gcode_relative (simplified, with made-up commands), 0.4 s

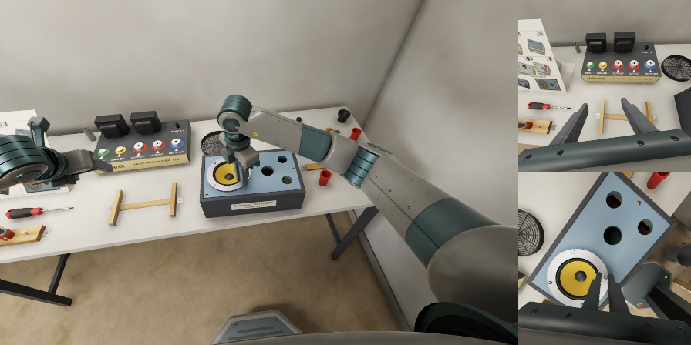R 566 -2 135, 1 -1 -100, -87 -50 0, 16. L 586 425 211, 56 14 -82, 24 -97 0, 78. Base. Camera 131 -6 723, 61 -7 -79, -11 -99 0

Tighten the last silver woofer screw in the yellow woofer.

T1 G91 G1 X-0.8 Y-0.7 Z0.8 A0.3 B-0.1 C47.9 S15.6
